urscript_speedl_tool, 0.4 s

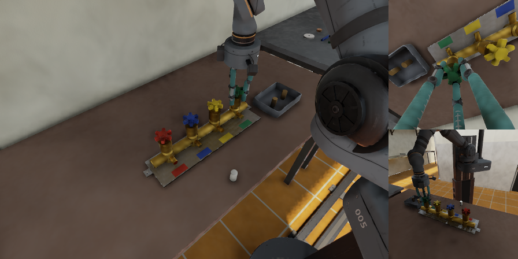R 121 455 563, 0 100 0, -59 0 -80, 38. Base. Camera 552, -4 74 67, 100 6 0

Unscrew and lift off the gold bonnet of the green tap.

speedl(in_tool([0.000, 0.000, -0.003, 0.00, 0.00, -2.06]), a=5)
rq_move(196)
set_base([0.000, 0.000, 0.000])
